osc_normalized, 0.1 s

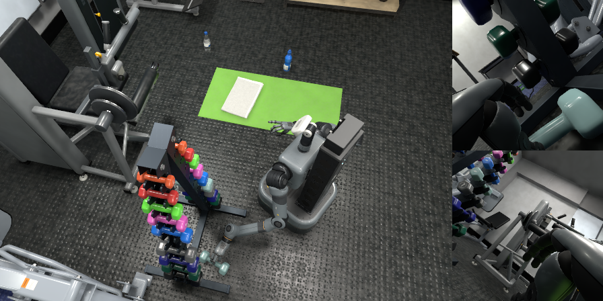R 350 -184 357, 52 58 -63, 41 47 78, 52, tips 17 12 123, 27 81 125, 6 81 124, -22 144 97. L 131 700 86, -11 51 -85, 17 -83 -52, 53, tips 17 -12 123, 27 -82 125, 6 -82 125, -13 -40 67. Base. Camera -283 937 2234, 37 -36 -86, -74 -67 -4

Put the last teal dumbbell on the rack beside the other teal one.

[0.000, 0.000, 0.000, 0.000, 0.000, 0.000, -0.09, 0.000, 0.000, 0.000, 0.000, 0.000, 0.000, 0.000, 0.000, 0.000, 0.000, 0.000, 0.000, -0.005, 0.029, -0.057, -0.014, 0.002, 0.001, -0.12, 0.000, 0.000, 0.000, 0.000, 0.000, 0.000, 0.000, 0.000, 0.000, 0.000, 0.000, 0.000, 0.000, 0.000, 0.000]
